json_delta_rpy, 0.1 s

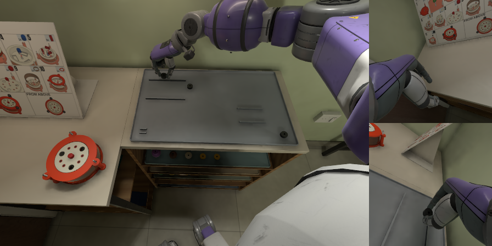R 587 -198 74, 4 4 -100, 67 74 5, 8, tips 15 29 124, 16 59 125, 7 44 69, -10 40 60. L 440 444 134, 0 0 -100, -98 -18 0, 22, tips 15 -21 124, 15 -72 125, 6 -43 74, -10 -40 66. Base. Head -29 60. Camera 129 -33 534, 44 -25 -86, -49 -87 0

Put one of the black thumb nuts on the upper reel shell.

{"right": {"position": {"x": -5.6, "y": 25.3, "z": 3.6}, "rotation": {"roll": 0.1, "pitch": 0.2, "yaw": 1.2}, "grip": 0.00, "middle": {"middle_x": 0.0, "middle_y": 0.1, "middle_z": -1.5}, "ring": {"ring_x": 0.0, "ring_y": 0.5, "ring_z": -1.7}}}
